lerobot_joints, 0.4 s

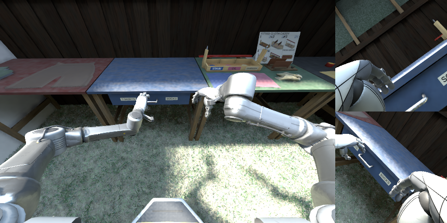R joints 45 57 -40 142 44 -87 59, 549 -165 913, 8 4 -100, 93 34 9, 88, tips 10 -1 134, 25 103 135, 7 103 135, -12 104 132. L joints 47 46 -77 97 -32 -59 108, 739 147 780, 70 -4 -72, -72 3 -70, 64, tips 12 -11 134, 25 -91 135, 7 -91 135, -11 -91 131. Torso joints 602. Base. Head 0 45. Camera 136 0 1303, 70 0 -71, 0 -100 0
{"right_j1.pos": 44.7, "right_j2.pos": 57.4, "right_j3.pos": -40.3, "right_j4.pos": 141.5, "right_j5.pos": 44.4, "right_j6.pos": -86.8, "right_j7.pos": 58.9, "right_grip.pos": 85, "right_thumb_x.pos": 10.1, "right_thumb_y.pos": -1.1, "right_thumb_z.pos": 133.7, "right_index_x.pos": 24.8, "right_index_y.pos": 103.2, "right_index_z.pos": 135.2, "right_middle_x.pos": 6.6, "right_middle_y.pos": 102.8, "right_middle_z.pos": 135.4, "right_ring_x.pos": -11.7, "right_ring_y.pos": 103.9, "right_ring_z.pos": 131.8, "left_j1.pos": 47.0, "left_j2.pos": 45.8, "left_j3.pos": -76.6, "left_j4.pos": 96.6, "left_j5.pos": -32.0, "left_j6.pos": -59.5, "left_j7.pos": 108.5, "left_grip.pos": 62, "left_thumb_x.pos": 12.1, "left_thumb_y.pos": -10.8, "left_thumb_z.pos": 134.1, "left_index_x.pos": 25.0, "left_index_y.pos": -91.0, "left_index_z.pos": 135.5, "left_middle_x.pos": 6.6, "left_middle_y.pos": -90.9, "left_middle_z.pos": 135.2, "left_ring_x.pos": -11.4, "left_ring_y.pos": -91.2, "left_ring_z.pos": 130.9, "t1.pos": 601.7, "forward.pos": 0.0, "left.pos": 0.0, "turn_left.pos": 0.0, "pan.pos": 0.1, "tilt.pos": 45.0}

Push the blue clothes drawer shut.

{"right_j1.pos": 44.8, "right_j2.pos": 57.4, "right_j3.pos": -40.3, "right_j4.pos": 141.5, "right_j5.pos": 44.4, "right_j6.pos": -86.8, "right_j7.pos": 58.9, "right_grip.pos": 86, "right_thumb_x.pos": 9.9, "right_thumb_y.pos": -1.6, "right_thumb_z.pos": 133.7, "right_index_x.pos": 24.8, "right_index_y.pos": 103.7, "right_index_z.pos": 135.2, "right_middle_x.pos": 6.6, "right_middle_y.pos": 103.5, "right_middle_z.pos": 135.4, "right_ring_x.pos": -11.7, "right_ring_y.pos": 104.5, "right_ring_z.pos": 131.7, "left_j1.pos": 47.6, "left_j2.pos": 51.2, "left_j3.pos": -77.2, "left_j4.pos": 107.3, "left_j5.pos": -25.6, "left_j6.pos": -62.1, "left_j7.pos": 103.8, "left_grip.pos": 72, "left_thumb_x.pos": 11.0, "left_thumb_y.pos": -4.0, "left_thumb_z.pos": 134.1, "left_index_x.pos": 25.0, "left_index_y.pos": -97.6, "left_index_z.pos": 135.5, "left_middle_x.pos": 6.6, "left_middle_y.pos": -97.5, "left_middle_z.pos": 135.2, "left_ring_x.pos": -11.4, "left_ring_y.pos": -98.4, "left_ring_z.pos": 130.9, "t1.pos": 601.3, "forward.pos": -0.1, "left.pos": 0.0, "turn_left.pos": 0.0, "pan.pos": -0.1, "tilt.pos": 44.9}
